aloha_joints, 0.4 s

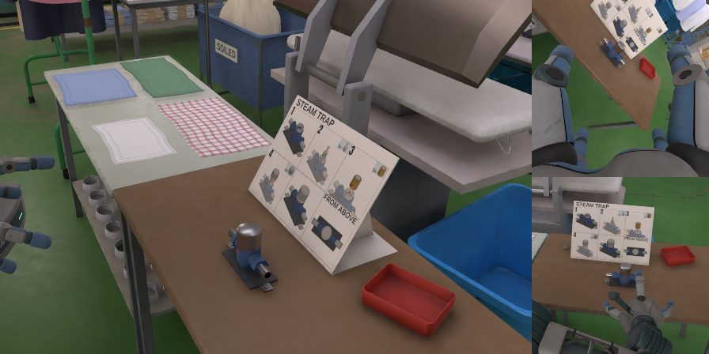R joints 122 -57 12 108 -79 28 52, 360 -267 308, 75 45 -49, 54 -84 5, 160, tips 0 -93 158, 93 0 158, 0 93 158, -93 0 158. Torso joints 560. Base. Camera 719 -1015 799, 3 87 -49, 100 -3 2
[2.131, -0.994, 0.213, 1.891, -1.381, 0.490, 0.901, 1.00, 0.000, -0.093, 0.158, 0.093, 0.000, 0.158, 0.000, 0.093, 0.158, -0.093, 0.000, 0.158, 0.560, 0.000, 0.000, 0.000]

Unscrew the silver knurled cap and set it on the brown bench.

[2.126, -0.996, 0.212, 1.892, -1.375, 0.487, 0.902, 1.00, 0.000, -0.093, 0.158, 0.093, 0.000, 0.158, 0.000, 0.093, 0.158, -0.093, 0.000, 0.158, 0.560, 0.026, 0.000, -0.007]
